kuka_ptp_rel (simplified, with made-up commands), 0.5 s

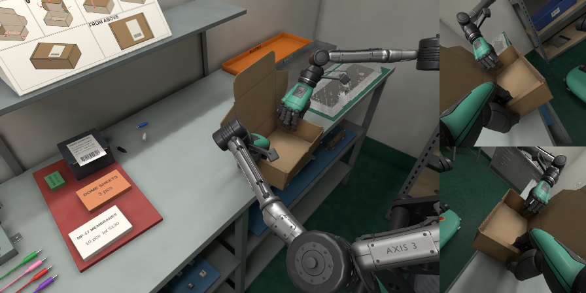R joints 50 52 -54 90 96 -65 -58, 487 -180 840, 1 3 -100, 16 99 3, 6, tips 15 37 123, 21 56 125, 4 59 124, -12 61 121, -27 61 109. L joints 51 26 -48 79 81 -76 -61, 505 49 840, 0 -4 -100, 6 100 -4, 5, tips 16 -36 124, 21 -56 125, 4 -57 125, -12 -59 121, -27 -57 109. Torso joints 269. Base. Camera 243 602 1470, 43 -61 -67, -83 -55 -3

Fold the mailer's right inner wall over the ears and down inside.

R: PTP_REL {A1 2.29, A2 -3.48, A3 0.33, A4 -6.77, A5 -1.44, A6 0.27, A7 1.18}
R: GRIP(0.0)
L: PTP_REL {A1 7.18, A2 -8.38, A3 -0.26, A4 -17.82, A5 0.46, A6 -1.50, A7 -7.91}
L: GRIP(0.0)
L: SET_middle({middle_x -1.1, middle_y 0.6, middle_z -0.7})
L: SET_little({little_x -1.0, little_y -0.1, little_z -0.4})
